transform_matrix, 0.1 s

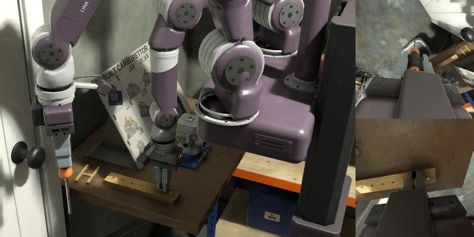R 270 35 31, 0 0 -100, -100 -1 0, 8. L 321 391 321, -1 0 -100, 61 -79 0, 32. Base. Camera -191 1050 852, 34 -81 -48, -92 -40 3
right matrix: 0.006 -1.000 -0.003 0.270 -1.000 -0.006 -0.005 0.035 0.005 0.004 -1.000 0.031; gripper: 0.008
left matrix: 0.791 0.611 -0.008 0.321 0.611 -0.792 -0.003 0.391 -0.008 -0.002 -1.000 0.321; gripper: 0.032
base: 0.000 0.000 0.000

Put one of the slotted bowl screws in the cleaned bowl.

right matrix: 0.006 -1.000 -0.003 0.270 -1.000 -0.006 -0.006 0.034 0.006 0.003 -1.000 0.040; gripper: 0.006
left matrix: 0.791 0.611 -0.008 0.321 0.611 -0.791 -0.003 0.391 -0.008 -0.003 -1.000 0.321; gripper: 0.023
